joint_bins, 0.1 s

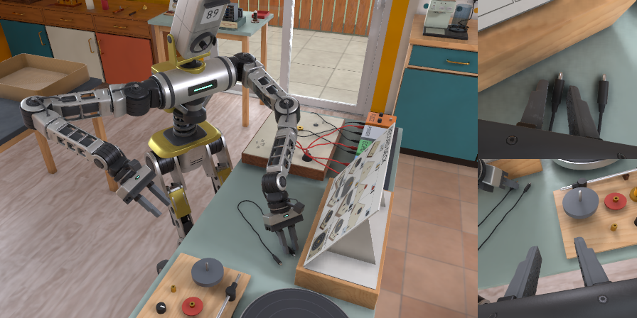R joints 70 105 -81 129 -85 29 -10, 400 -331 180, 66 39 -64, 50 -86 0, 41. L joints 79 -2 -108 50 -117 49 60, 629 -32 16, 53 -9 -84, -16 -99 0, 24. Torso joints 395. Base. Camera 1224 -653 948, -66 48 -58, 59 81 -1

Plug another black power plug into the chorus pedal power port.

128 128 128 128 128 128 128 95 128 128 128 128 128 128 128 0 128 128 128 128
